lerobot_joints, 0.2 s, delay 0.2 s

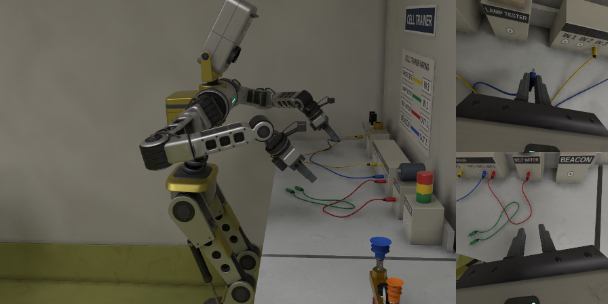R joints 118 112 -111 126 -90 59 -8, 377 -395 151, 62 25 -74, 38 -93 0, 28. L joints 56 61 -60 121 -134 73 53, 497 242 98, 62 -5 -78, -8 -100 0, 12. Torso joints 404. Base. Camera 353 -1710 600, -15 95 -27, 99 14 -5
{"right_j1.pos": 117.8, "right_j2.pos": 112.2, "right_j3.pos": -110.7, "right_j4.pos": 126.3, "right_j5.pos": -89.8, "right_j6.pos": 58.5, "right_j7.pos": -7.5, "right_grip.pos": 25, "left_j1.pos": 55.7, "left_j2.pos": 61.1, "left_j3.pos": -59.5, "left_j4.pos": 121.3, "left_j5.pos": -134.1, "left_j6.pos": 73.2, "left_j7.pos": 53.0, "left_grip.pos": 11, "t1.pos": 403.8, "forward.pos": 0.0, "left.pos": 0.0, "turn_left.pos": 0.0}

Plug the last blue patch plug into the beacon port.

{"right_j1.pos": 117.8, "right_j2.pos": 112.2, "right_j3.pos": -110.7, "right_j4.pos": 126.3, "right_j5.pos": -89.8, "right_j6.pos": 58.5, "right_j7.pos": -7.5, "right_grip.pos": 25, "left_j1.pos": 56.8, "left_j2.pos": 54.4, "left_j3.pos": -59.9, "left_j4.pos": 124.7, "left_j5.pos": -142.0, "left_j6.pos": 91.2, "left_j7.pos": 72.2, "left_grip.pos": 0, "t1.pos": 403.8, "forward.pos": 0.0, "left.pos": 0.0, "turn_left.pos": 0.0}
